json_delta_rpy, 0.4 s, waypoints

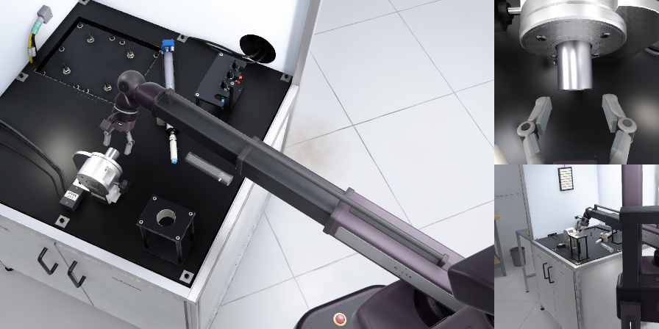R 769 627 118, -39 42 -82, 71 71 3, 53. Camera -81 675 1487, 43 -24 -87, -37 -93 7

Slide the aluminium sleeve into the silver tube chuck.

{"arm": {"position": {"x": 46.0, "y": -45.2, "z": -0.2}, "rotation": {"roll": -1.0, "pitch": 1.0, "yaw": 0.3}, "grip": 1.00}}
